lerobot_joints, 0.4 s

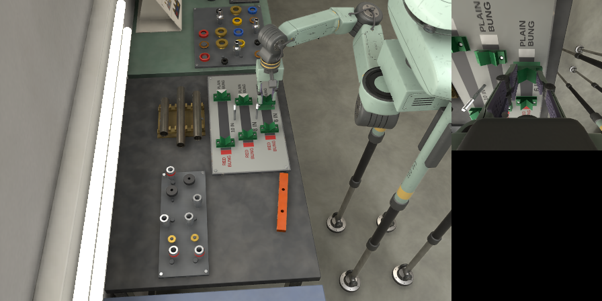R joints 102 95 -76 129 -77 97 -62, 513 -217 57, 0 1 -100, -100 0 0, 34. Torso joints 619. Base. Camera 717 838 1165, -3 -60 -80, -100 6 -1
{"j1.pos": 102.4, "j2.pos": 95.2, "j3.pos": -75.8, "j4.pos": 129.2, "j5.pos": -76.8, "j6.pos": 97.2, "j7.pos": -61.5, "grip.pos": 28, "t1.pos": 619.4, "forward.pos": 0.0, "left.pos": 0.0, "turn_left.pos": 0.0}

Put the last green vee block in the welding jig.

{"j1.pos": 102.4, "j2.pos": 94.7, "j3.pos": -77.4, "j4.pos": 129.9, "j5.pos": -78.6, "j6.pos": 96.4, "j7.pos": -60.6, "grip.pos": 0, "t1.pos": 619.4, "forward.pos": 0.0, "left.pos": 0.0, "turn_left.pos": 0.0}
